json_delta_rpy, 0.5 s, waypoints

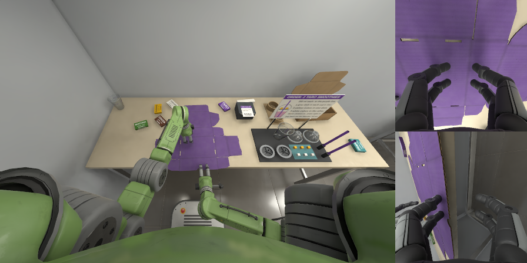R 326 -37 -21, 77 4 -63, -63 -3 -77, 63, tips 18 -44 147, 18 36 147, -18 36 147, -18 -44 147. L 538 56 40, 7 -12 -99, 100 6 7, 40, tips 18 28 147, 18 -28 146, -18 -28 146, -18 28 146. Base. Head 0 57. Camera 101 -1 780, 54 0 -84, 0 -100 0

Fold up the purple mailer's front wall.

{"right": {"position": {"x": 1.8, "y": -33.3, "z": 18.9}, "rotation": {"roll": 0.6, "pitch": -13.8, "yaw": 0.0}, "grip": 0.27, "thumb": {"thumb_x": 0.0, "thumb_y": 13.8, "thumb_z": -1.4}, "index": {"index_x": 0.0, "index_y": -25.5, "index_z": -5.4}, "middle": {"middle_x": 0.0, "middle_y": -25.5, "middle_z": -5.4}, "ring": {"ring_x": 0.0, "ring_y": 19.4, "ring_z": -3.0}}, "left": {"position": {"x": 0.1, "y": 0.0, "z": -0.3}, "index": {"index_x": 0.0, "index_y": 0.3, "index_z": 0.0}, "middle": {"middle_x": 0.0, "middle_y": 0.3, "middle_z": -0.1}, "ring": {"ring_x": 0.0, "ring_y": 0.6, "ring_z": -0.6}}, "base": {"forward": -0.1, "left": -0.2, "turn_left": 0.0}}
